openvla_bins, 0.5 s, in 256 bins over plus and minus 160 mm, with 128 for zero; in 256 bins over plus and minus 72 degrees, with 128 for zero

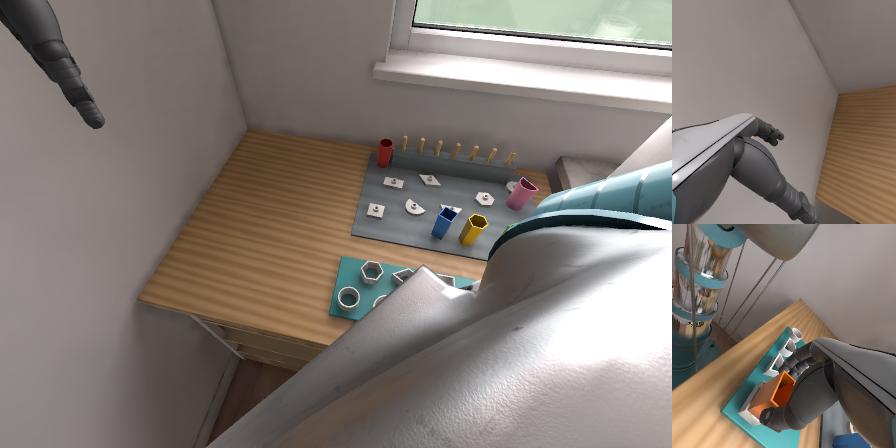R 273 175 579, 0 57 82, -98 -16 11, 54, tips 15 11 124, 21 80 126, 4 80 125. L -266 -138 300, 0 59 81, 64 62 -45, 96, tips 15 12 123, 21 -106 124, 4 -106 125. Base. Head -40 54. Camera 660, 0 -59 -81

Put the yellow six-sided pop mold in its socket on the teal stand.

128 116 114 128 125 123 156 128 130 128 128 127 128 128 127 128 128 128 128 128 128 128 255 128 128 128 128 128 128 128 128 128 128 128 128 128 128
